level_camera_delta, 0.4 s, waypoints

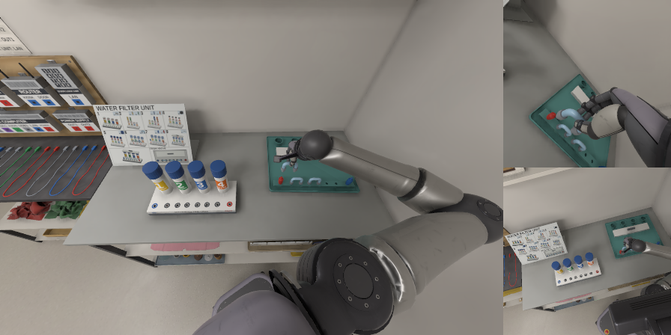R 138 453 384, 0 100 0, 1 0 100, 7, tips 13 29 104, 20 48 105, 5 48 105, -9 36 47. Base. Head -31 52. Camera 691, 0 78 62, 100 0 0

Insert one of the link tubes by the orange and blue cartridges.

R348446469500499500493t501511497i499494498m500495498r500500500 B500500500
